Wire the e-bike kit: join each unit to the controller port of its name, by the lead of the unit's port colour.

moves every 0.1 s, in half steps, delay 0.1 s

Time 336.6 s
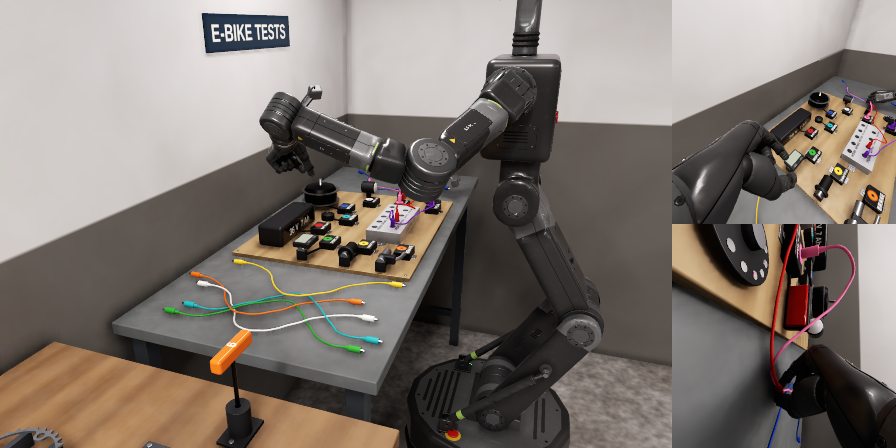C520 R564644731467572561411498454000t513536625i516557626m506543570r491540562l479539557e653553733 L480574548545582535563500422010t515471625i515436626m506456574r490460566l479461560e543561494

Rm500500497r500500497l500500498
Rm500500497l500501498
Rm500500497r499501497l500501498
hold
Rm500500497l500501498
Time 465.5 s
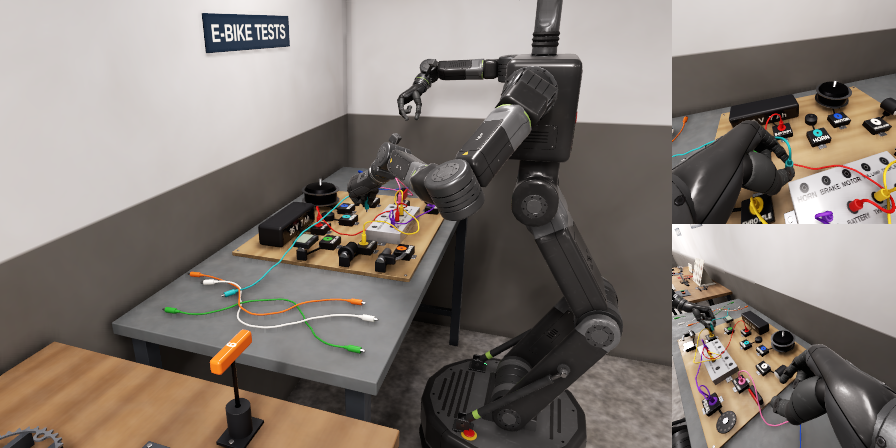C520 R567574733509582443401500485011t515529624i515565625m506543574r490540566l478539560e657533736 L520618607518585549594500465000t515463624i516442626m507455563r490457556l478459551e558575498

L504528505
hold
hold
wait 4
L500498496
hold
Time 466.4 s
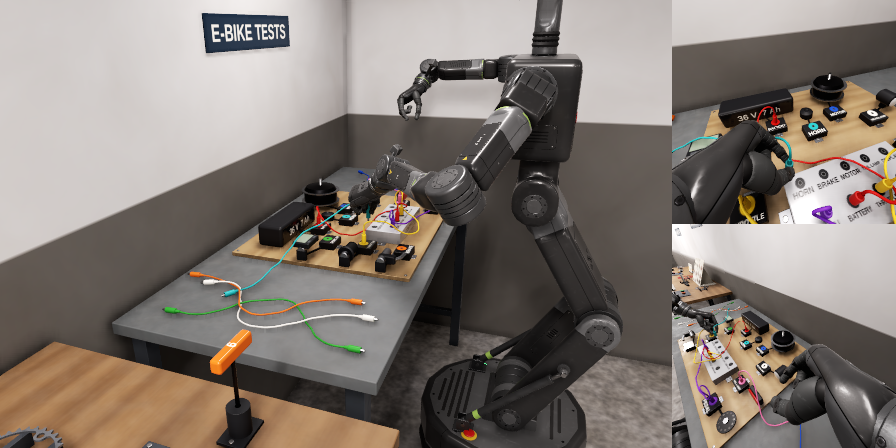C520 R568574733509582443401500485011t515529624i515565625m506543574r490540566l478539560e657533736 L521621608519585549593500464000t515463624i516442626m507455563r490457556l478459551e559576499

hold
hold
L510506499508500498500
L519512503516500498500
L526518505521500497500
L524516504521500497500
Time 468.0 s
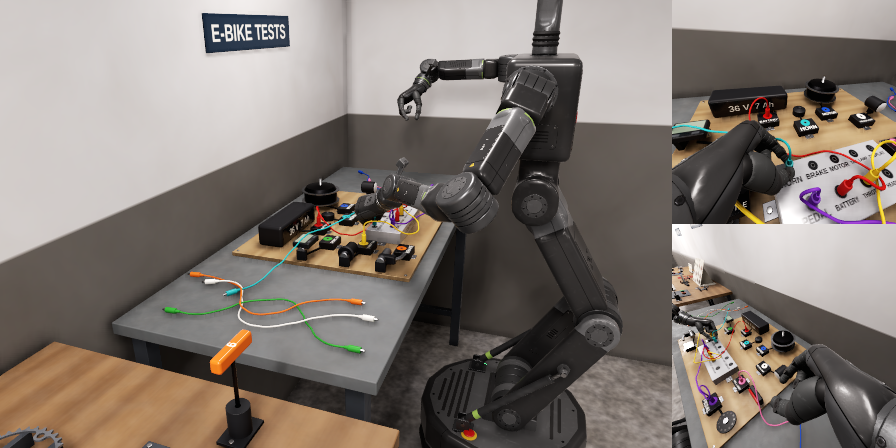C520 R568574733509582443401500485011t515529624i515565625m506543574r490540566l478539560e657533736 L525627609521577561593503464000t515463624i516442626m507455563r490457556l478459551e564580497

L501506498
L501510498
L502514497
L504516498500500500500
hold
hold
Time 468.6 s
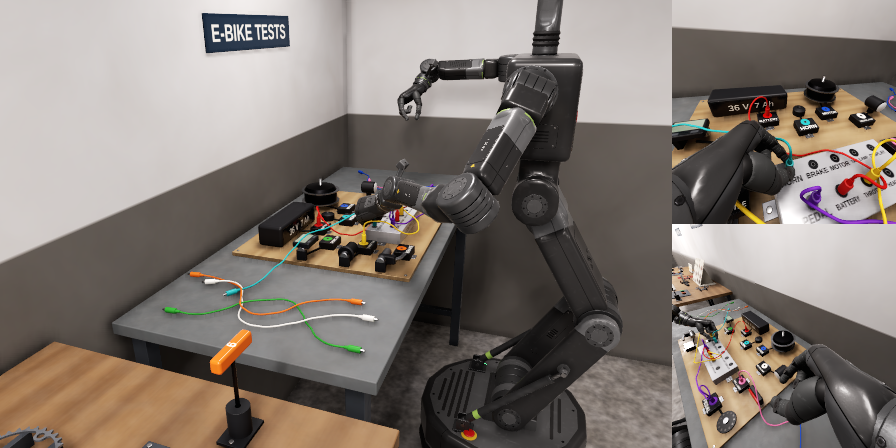C520 R568574733509582443401500485011t515529624i515565625m506543574r490540566l478539560e657533736 L526628609520576561593504464000t516462624i516442626m507455563r490457556l478459551e565581498

hold
L501502498
L501498498t501479491i504523490m500500502r500501502l500500501
L501496498t500494498i501508497m500501504r500502506l501501503
L500496500498500499500t499505500i499496499m500503508l501502507
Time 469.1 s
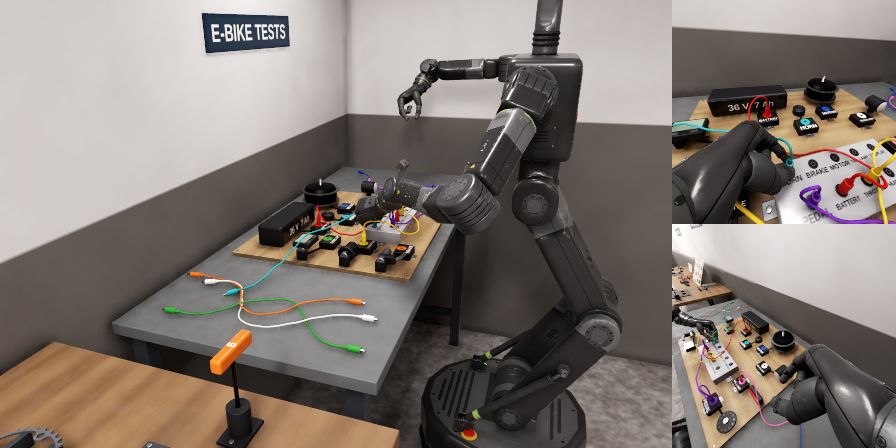C520 R568574733509582443401500485011t515529624i515565625m506543574r490540566l478539560e657533736 L526628609520577561593504464000t516463624i516442626m507455564r490458557l478459552e565580498

L502492501486500503500t499507501i499495500m499501508l500501504
L502486504474500507500t499507501i499495500r500500502
L503480507462498511500t500504500m500499503r500500502l500500502
L503478509456498512500t500501500i500499500m500500502
L503480509456500512500m500500502r500500502
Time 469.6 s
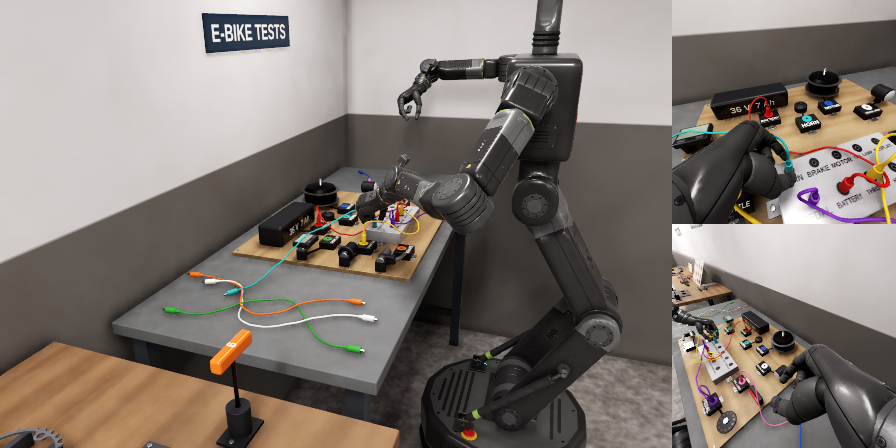C520 R568574733509582443401500485011t515529624i515565625m506543574r490540566l478539560e657533736 L526627610516588546593501465009t515470624i515436625m506456573r490459563l478460558e560582503

L502482508462500511500t500499500i500501500r500500502l501500501
L502488504475500505500l501500501
L500492500489500502500r500500502
hold
hold
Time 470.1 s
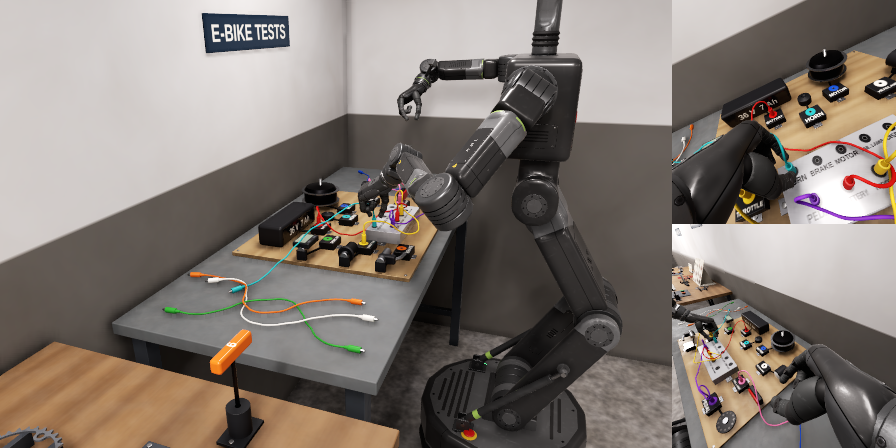C520 R567574733509582443401500485011t515529624i515565625m506543574r490540566l478539560e657533736 L526624610511596525594499465008t515470624i515437625m506457574r490460566l479461559e555583510

hold
hold
hold
hold
hold
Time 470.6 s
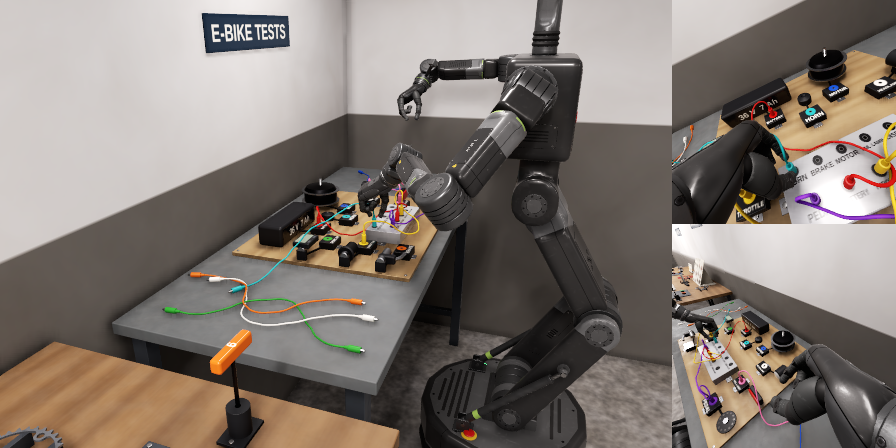C520 R568574733509582443401500485011t515529624i515565625m506543574r490540566l478539560e657533736 L526624610511596525593499464008t515470624i515437625m506456574r490460566l479461559e555583510

hold
hold
hold
hold
hold
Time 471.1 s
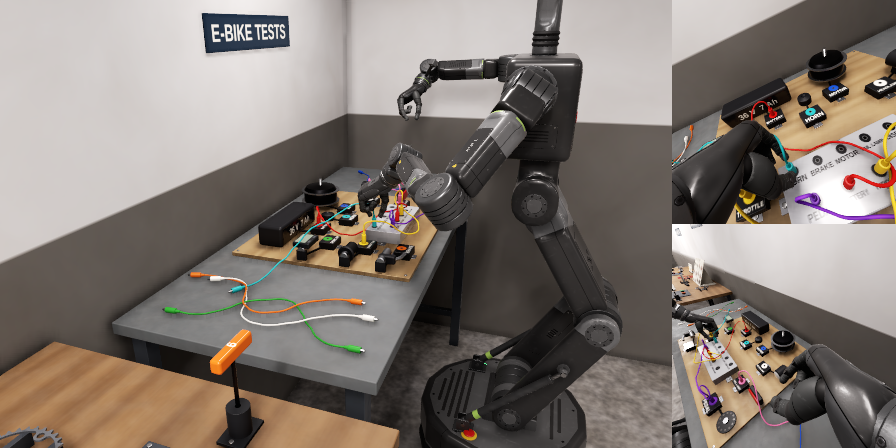C520 R568574733509582443401500485011t515529624i515565625m506543574r490540566l478539560e657533736 L526624610511596525593499464008t515470624i515437625m506456574r490460566l479461559e555583510

L498500499t500499500i500501500
L497500501t500495500i500505500
L497500501
Lt500495500i500505500
Lt500497499i500503499
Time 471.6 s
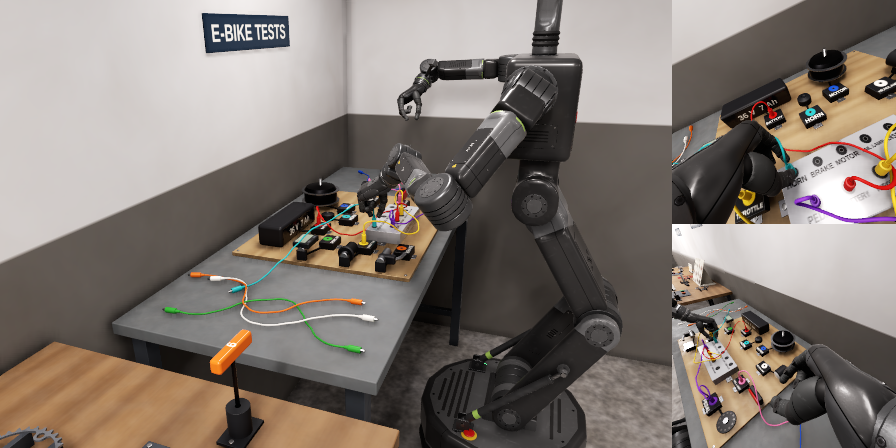C520 R568574733509582443401500485011t515529624i515565625m506543574r490540566l478539560e657533736 L526624611511596525593499464001t515465625i516442626m506456574r490460566l479461559e555584511

Lt501493498i501508498m500500498r500500498l500500499
Lt500499500i500502500m500500499r501500500l500501500
Lt501495499i501506499r500500499l500500499
L501498498t501490497i502511496m500500497r500500497l500500498
Lt501486496i502513495l501500497
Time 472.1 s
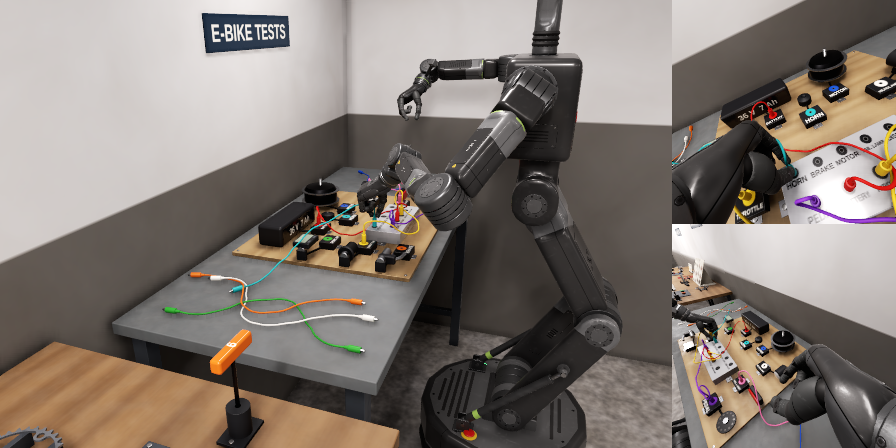C520 R568574733509582443401500485011t515529624i515565625m506543574r490540566l478539560e657533736 L526624611511596525593499464000t515462624i516445625m506456573r490460565l479461558e555584511

L501502498t501489496i502511496m500500497r500500497l501499497
L499506497t501491497i502509497m500500497r500500497
L500508496t500493498i501507498m500500497l500499498
L500510496t500495498i500505498m500500497r500500497l500500498
Lt500495499m500500497r500499498l500500498
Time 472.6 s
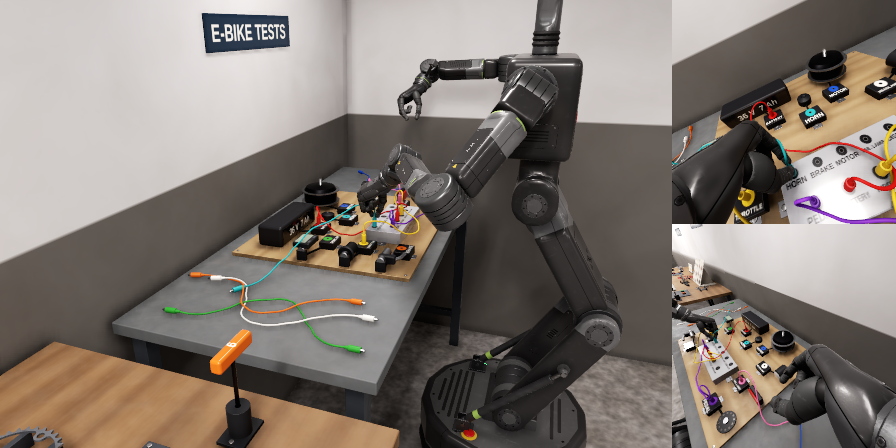C520 R568574733509582443401500485011t515529624i515565625m506543574r490540566l478539560e657533736 L526624611510596526593500464000t515462624i516446625m506456568r490460560l479460554e556584511

L500510496t500496499i501503499m500500499
Lt500494499i501505499r500499500l500500501
Lt500491498i501507498r500499499l500499500
Lt500492498m500499498l500499499
Lt500494498i501506498m500499499
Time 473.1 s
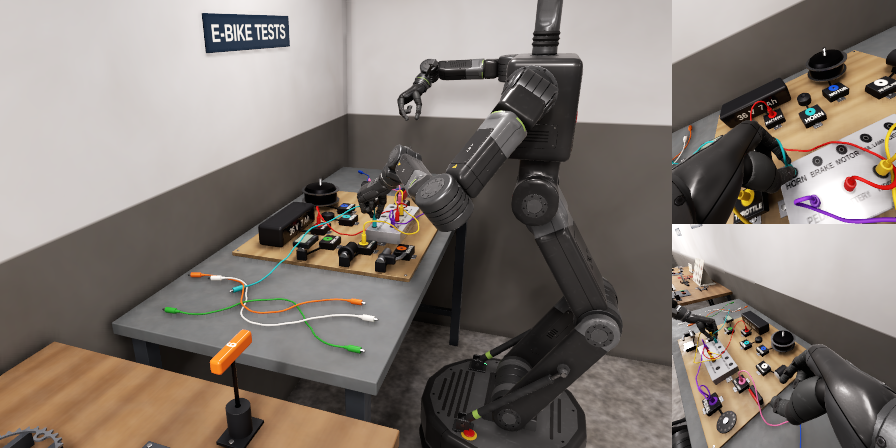C520 R568574733509582443401500485011t515529624i515565625m506543574r490540566l478539560e657533736 L526625611510596526593499464000t515462625i516445625m506456565r490458558l478459553e556584511

Lt500495499i501505499l501500500
L502508497t500496499i500503499m500501502r500500502l501501502
L502512497t500497499m500501503r500501503
L502516497m500501504l500501503
L502518494r500501502
L502520494m500500502r500500502e501500498
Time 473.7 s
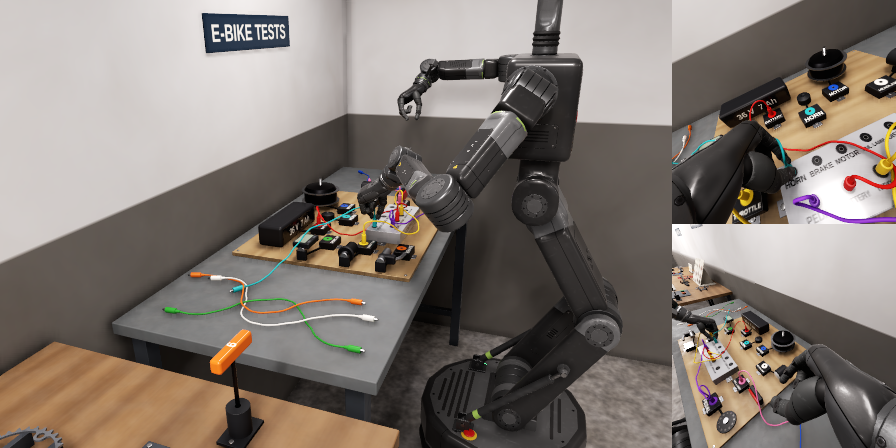C520 R568574733509582443401500485011t515529624i515565625m506543574r490540566l478539560e657533736 L526626611510596526593500464000t516463625i516445625m506457569r490459561l479460556e556584511

L502520494i500502500m500500502l500500501
L502522494r500500502l500500501
hold
Lm500500501l501500501
Lt499497499
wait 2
L503514495
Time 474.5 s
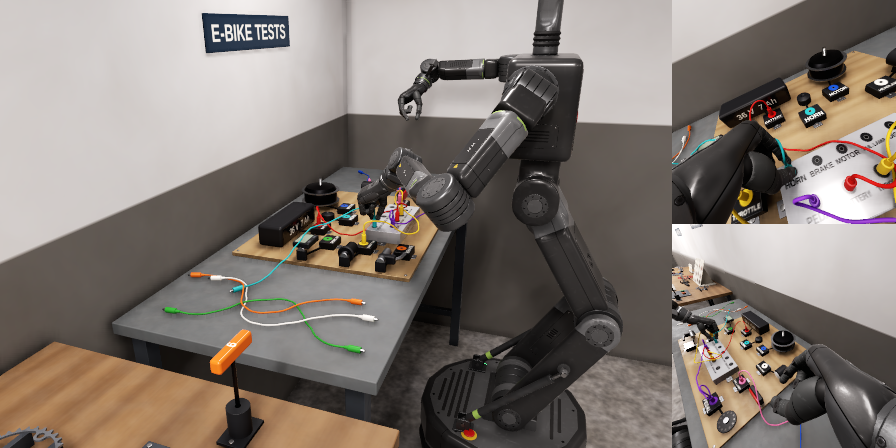C520 R568574733509582443401500485011t515529624i515565625m506543574r490540566l478539560e657533736 L525626611510596527593501464000t516463624i516446626m506457572r490459564l479460558e556584510

L503506495
L502498497
L502492497
hold
hold
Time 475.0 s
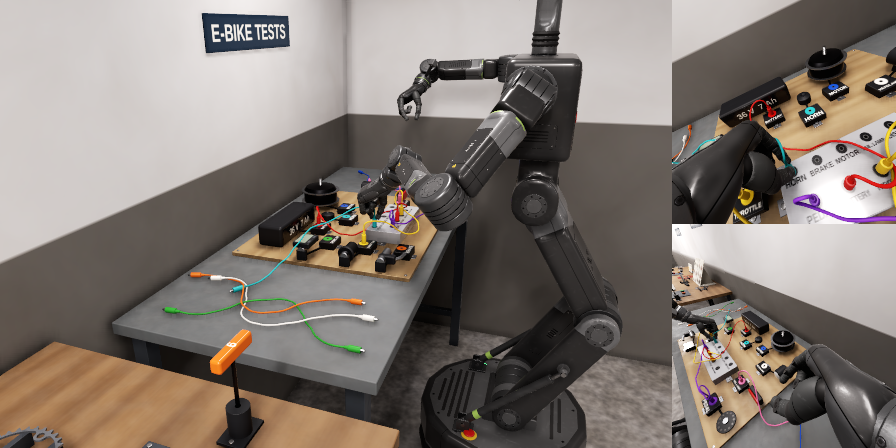C520 R567574733509582443401500485011t515529624i515565625m506543574r490540566l478539560e657533736 L526625611511596525593499464000t515462624i516444626m506457572r490459564l479460558e555584511

L501496498
Lt500498500
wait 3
Lt500501500i500501499m500500501r500500501l500500501
Lt500505500i499495499m500500502r500500502
Lt500508500i499492499m500500502l500500502
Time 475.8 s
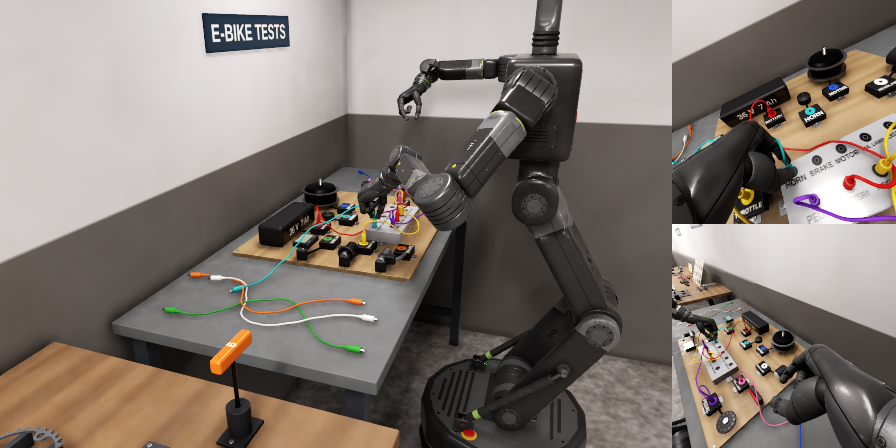C520 R567574733509582443401500485011t515529624i515565625m506543574r490540566l478539560e657533736 L526625611511596525593499464000t515464625i516443626m506457573r490459565l479460558e555584511

Lt500507500i499492500
L499498497i499493500l500501501
hold
Li500496500
hold
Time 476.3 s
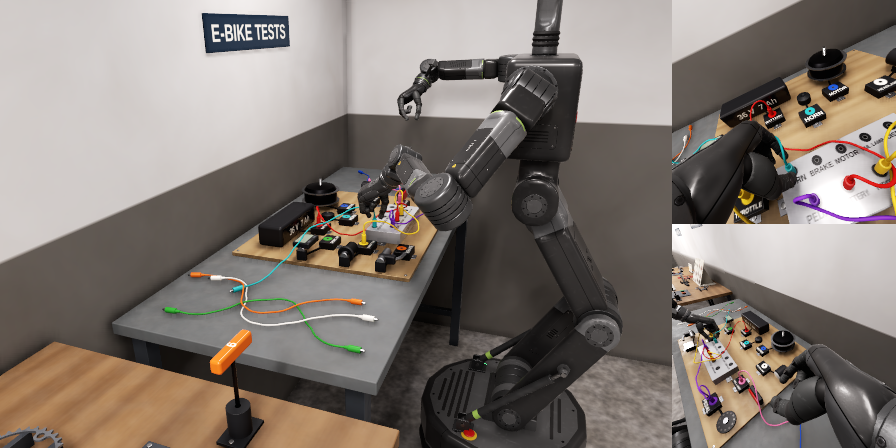C520 R568574733509582443401500485011t515529624i515565625m506543574r490540566l478539560e657533736 L526625611511596525593499464010t515471625i515434625m506456574r490459566l479461560e555584511

hold
L499494497i499500500
L498472492
L495446485499498502500
L491420466496490502500i500501500
L485414445491480503500
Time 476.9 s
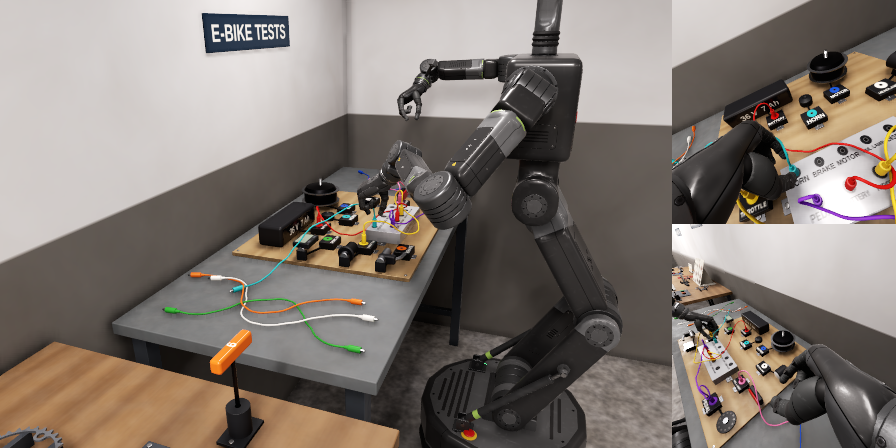C520 R568574733509582443401500485011t515529624i515565625m506543574r490540566l478539560e657533736 L525619609510596525594499465011t515471625i515433625m506457574r490459566l479461560e554580509

L464424420481466504500i500502500e480454480
L440446402473454504500e479458489
L413470399470446502500e478468500
L398486403470444502500e478478512
L398494403469442499500
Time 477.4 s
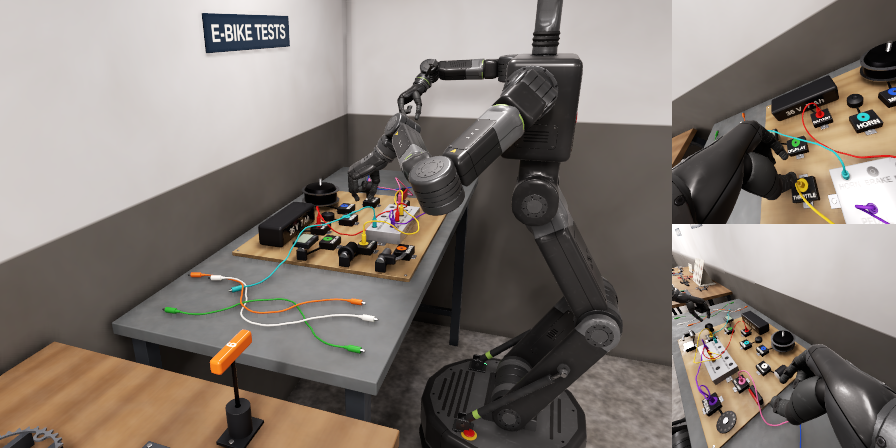C520 R568574733509582443401500485011t515529624i515565625m506543574r490540566l478539560e657533736 L512605589501600509600499498010t515471625i515435625m506457574r490459566l479461560e549571507

L414502402467442496500
L448506395469442492500
L482508388470444490500
L515512388473448490500e501478479
L537516395475452487500e493434462
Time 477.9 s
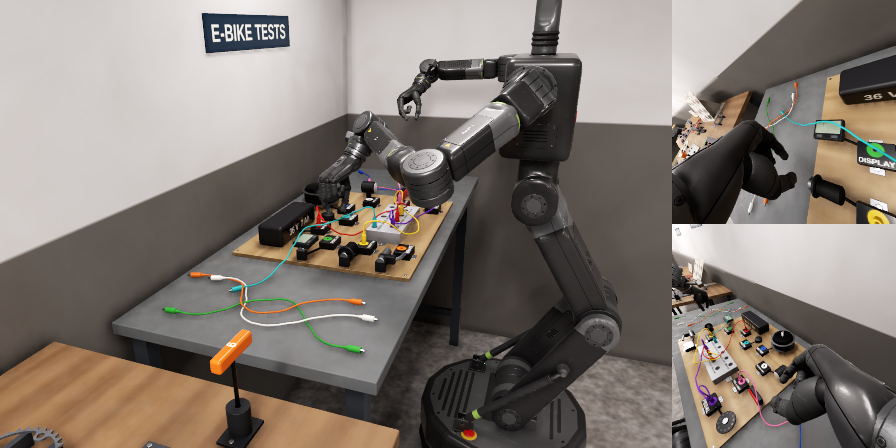C520 R567574733509582443401500485011t515529624i515565625m506543574r490540566l478539560e657533736 L498606564508599486590499544010t515471625i515435625m506457574r490459566l479461560e547569507

L546526392476452485500e492412457
L543538385476446482500e496420462
L532560380478444479500e505458474
L516576382480442475500e506494490
L503584392483446475500
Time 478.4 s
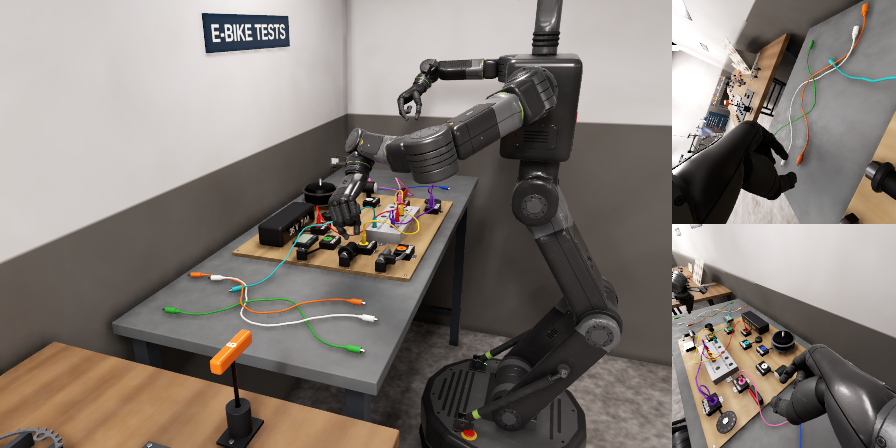C520 R568574733509582443401500485011t515529624i515565625m506543574r490540566l478539560e657533736 L508615537530592476563500578010t515471625i515435625m506457574r490459566l479461560e547555500

L494586406486452477500
L490574427490462482500
L490556446493472488500
L493536467495484492500
hold
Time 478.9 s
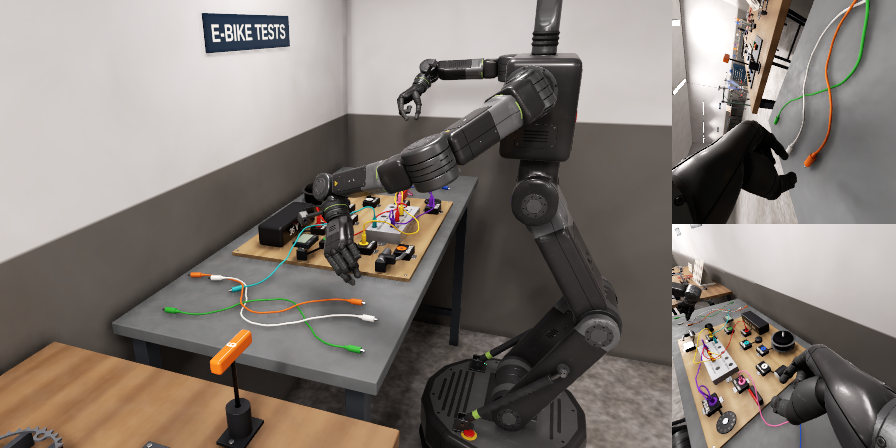C520 R567574733509582443401500485011t515529624i515565625m506543574r490540566l478539560e657533736 L507632518552584482533500594010t515471625i515435625m506457574r490459566l479461560e546561504

hold
hold
L501498498
hold
L500504500499500497500
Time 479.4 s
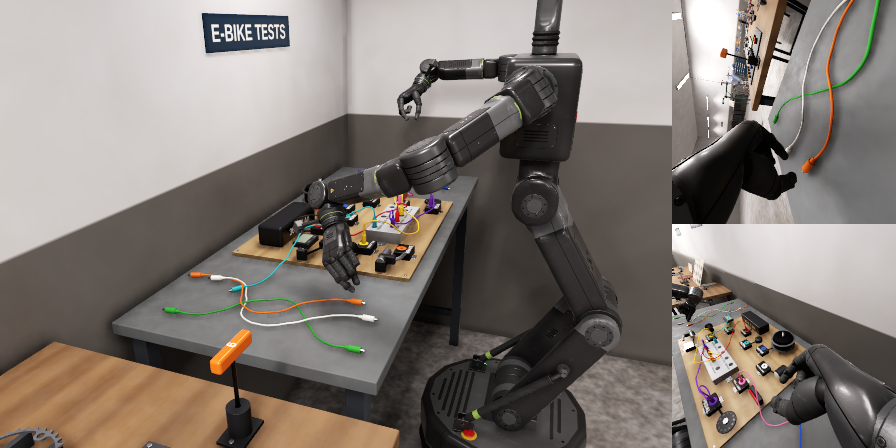C520 R567574733509582443401500485011t515529624i515565625m506543574r490540566l478539560e657533736 L507634517553583482532500595010t515471625i515435625m506457574r490459566l479461560e546562504

L499512502496500488500
L498520503493502481500
L498524503491502480500
L498524503491502480500
L499524502491502480500
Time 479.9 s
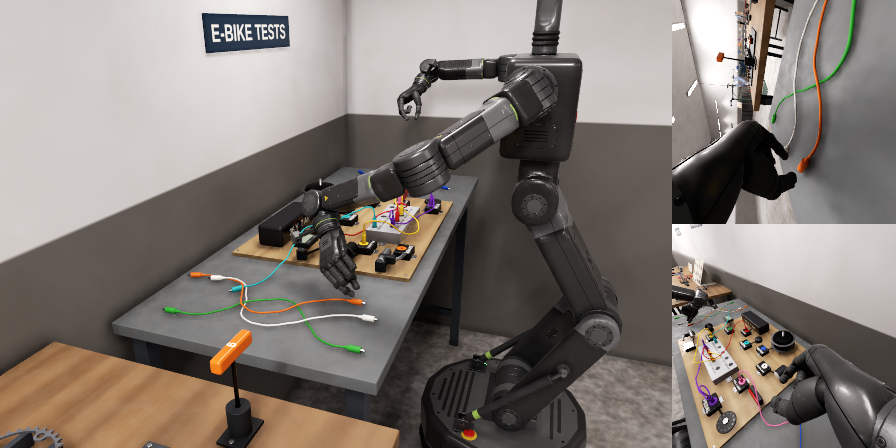C520 R567574733509582443401500485011t515529624i515565625m506543574r490540566l478539560e657533736 L507638517563574477533501594010t515471625i515435625m506457574r490459566l479461560e542566512

L499524502491504480500
L499524502490504482500
L499522502493502486500
L500520500
L501514498
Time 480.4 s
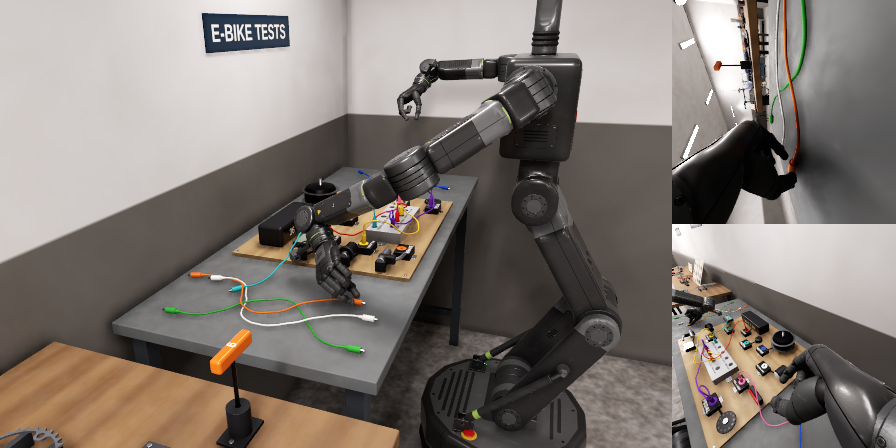C520 R567574733509582443401500485011t515529624i515565625m506543574r490540566l478539560e657533736 L506643518572563472535502594010t515471625i515435625m506457574r490459566l479461560e540571524

hold
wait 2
L501500498t501501500
Lt501497500i500503500
Lt501494500i500505500
hold
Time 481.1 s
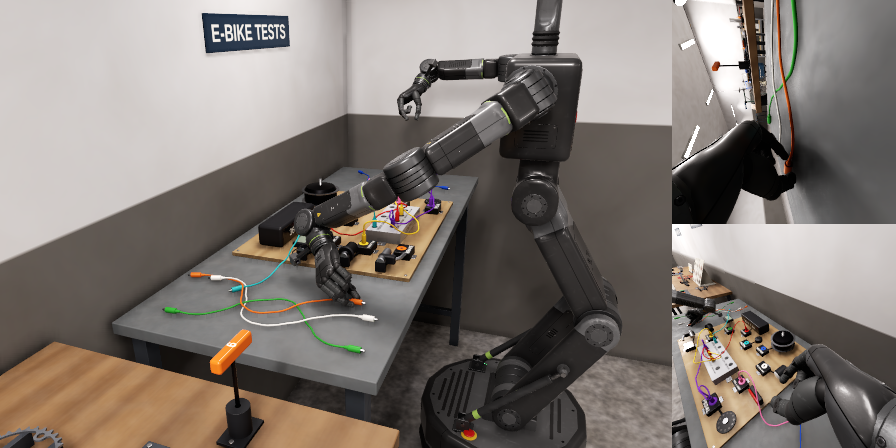C520 R567574733509582443401500485011t515529624i515565625m506543574r490540566l478539560e657533736 L506644518572563472535502594008t514470625i515437625m506457574r490459566l479461560e540572524

Lt502494500i501505500
Lt501494500i501506500
Lt501494500i501506500
Lt501493497i501508497
Lt503482492i504519492m500500497r500500498l500499498
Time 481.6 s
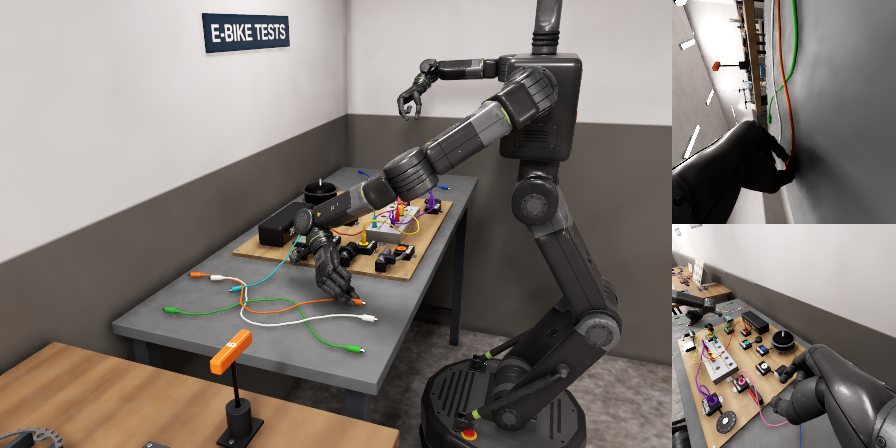C520 R567574733509582443401500485011t515529624i515565625m506543574r490540566l478539560e657533736 L506644518572563472535503594001t514465625i516440627m506457574r490459566l479461560e540572524

Lt504471486i505528485r500500497l501500497
L501500498t504473488i505527487m500500497l501500497
Lt504472487i504530485m500500497r499500497l501500497
Lt506472487m500500497r499500497
Lt505479491i504523490m500500497l500500498
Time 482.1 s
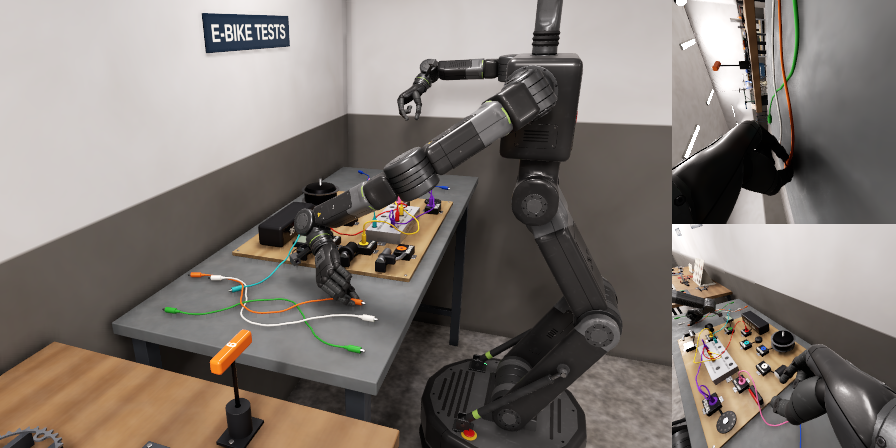C520 R567574733509582443401500485011t515529624i515565625m506543574r490540566l478539560e657533736 L506644518572563472535503594000t513462624i516442625m506456570r490459562l479461556e540572524

Lt506477491i504524489m500500497r500499497l500500498
Lt506475489i505527487m500500497l500499498
Lt505481493i504520492m500500497r500499497l500499498
Lt505480492i504521491m500500497r500499497l500499498
Lt505477490i504524489
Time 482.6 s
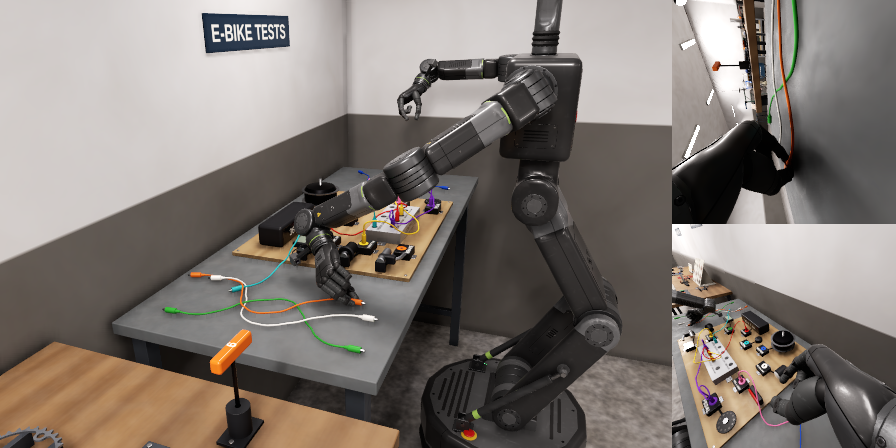C520 R568574733509582443401500485011t515529624i515565625m506543574r490540566l478539560e657532736 L507644518572563472534503594000t514463624i518442626m507456565r490458558l479460553e540572524

Lt504474488i500526487m500499498r500499498l500499499
Lt507472487i498527486l500499499
Lt508475489i504526487r500499499l500499499
L501498498t507478491i504522490
L501486498t508474489i505526487
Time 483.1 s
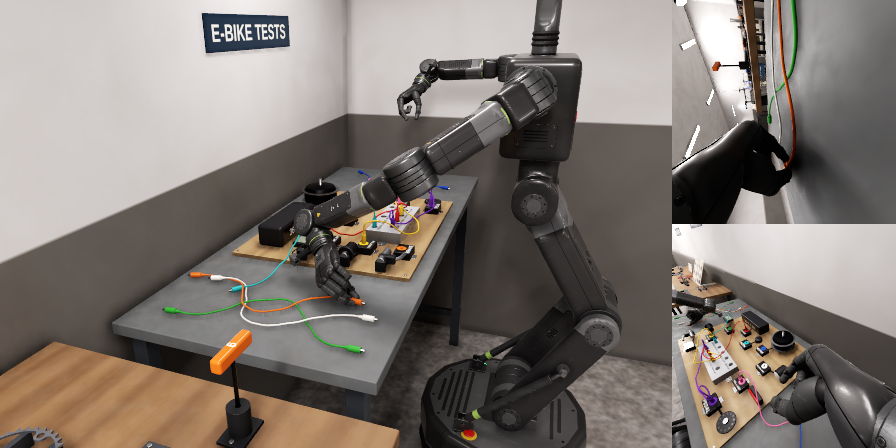C520 R567574733509582443401500485011t515529624i515565625m506543574r490540566l478539560e657533736 L506644518572563472535503594000t510463623i516443625m507455563r490457556l478458551e540572524

L501466498502502501500t507471487i505529485
L503440499503508507500t507474489i504526487e496450450
L508416503507516514500t506482493i502518492e499418423
L518396505510524521500t506487496i501514495e509400408
L527386506515530524500t506483494i503518492e528402401
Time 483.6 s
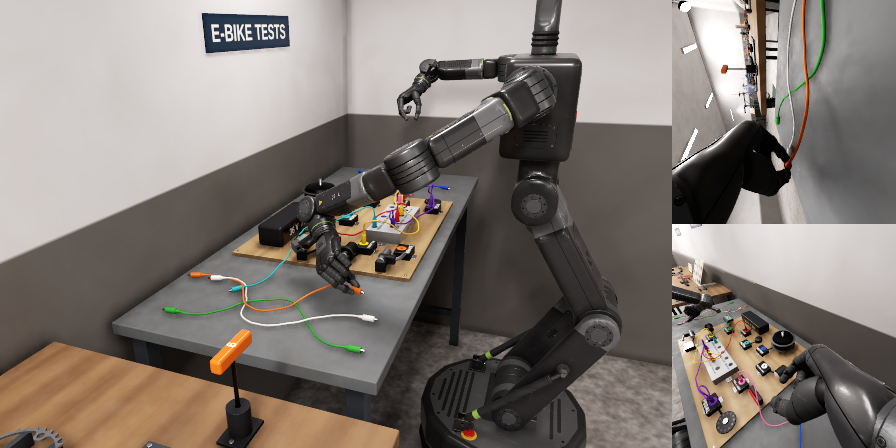C520 R567574733509582443401500485011t515529624i515565625m506543574r490540566l478539560e657533736 L507632518566569468541502591000t509463623i516443625m507455563r490457555l478458551e540559511

L530376505519536529500t506479492i504521490e545410401
L530370505524538530500t506476491i505524489e562420400
L531362508527540532500t506473489i505526487
L532362506531542529500t507471487i505528485
L532360506532544528500
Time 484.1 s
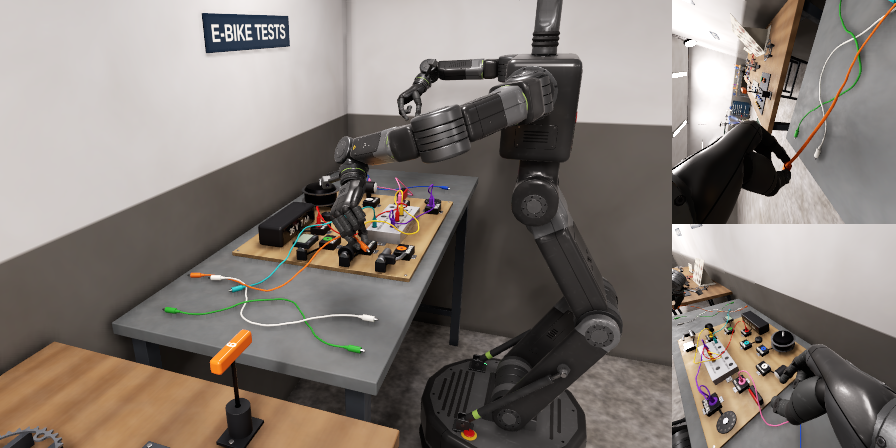C520 R567574733509582443401500485011t515529624i515565625m506543574r490540566l478539560e657533736 L512603520535588467567501574000t507463623i516444625m507455563r490457555l478458551e555540488

L533364504533544526500
L534370506534544524500t512472488i504526486
L536374504538542522500
L537378505540542519500
L536384507541542517500t510490496i501504499
